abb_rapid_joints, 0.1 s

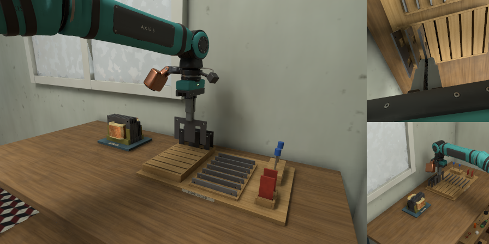R joints 36 17 79 0 83 -103, 684 -456 149, 0 0 -100, -92 40 0, 3. Camera -12 -509 324, 96 10 -27, 11 -99 1
MoveAbsJ [36.2,17.1,79.5,0.3,83.1,-102.8], vmax, fine, tool0;
g_MoveTo 3.5;

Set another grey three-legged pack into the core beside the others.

MoveAbsJ [34.7,16.9,73.9,0.2,88.9,-101.3], vmax, fine, tool0;
g_MoveTo 0.4;
